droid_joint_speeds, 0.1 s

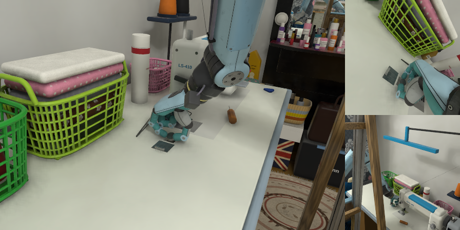R joints 68 49 -46 125 -46 -36 46, 100 -602 3, -18 0 -98, 0 -100 0, 7, tips 18 30 107, 18 60 109, 6 43 67, -10 41 60, -21 41 54. Torso joints 541. Camera 661 -359 324, -85 -36 -39, -42 90 7

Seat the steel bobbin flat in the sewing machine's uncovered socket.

[0.00, 0.02, 0.00, 0.00, 0.02, -0.01, -0.01, 1.00, 0.000, 0.000, 0.000, 0.000, 0.000, 0.000, 0.000, 0.000, 0.000, 0.000, 0.000, 0.000, 0.000, 0.000, 0.000, 0.000]
